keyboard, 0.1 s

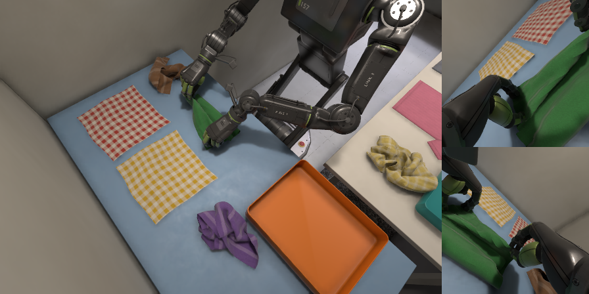R -79 760 627, -24 95 -21, -59 -31 -74, 0, tips 17 45 121, 23 56 124, 6 54 123, -10 43 56, -22 42 51. L 22 814 458, -2 100 -2, 88 3 47, 38, tips 15 -19 124, 24 -72 125, 6 -72 125, -10 -40 66, -21 -39 60. Base. Camera 830, 5 88 46, 100 -5 0

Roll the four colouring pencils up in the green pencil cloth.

L> f1 x23 thumb 0 -6 -1 index 0 3 -1 middle 0 2 -1 ring 0 0 -1 little 0 0 -1
